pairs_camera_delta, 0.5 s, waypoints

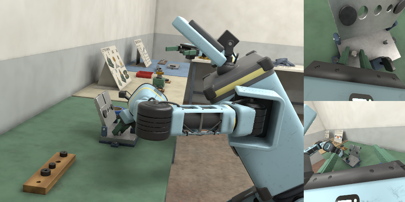R 116 -237 1655, -78 14 -61, -63 -26 73, 110. L -129 117 1371, -57 62 54, 60 -13 79, 31. Base. Camera 473, 9 -97 -22

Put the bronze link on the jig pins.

R: position x=-4 y=+22 z=+9 rotation rx=+5.3 ry=-6.5 rz=-6.7 grip=-55 | L: position x=+10 y=-46 z=-34 | base forward=+0 left=+0 turn_left=+0.0
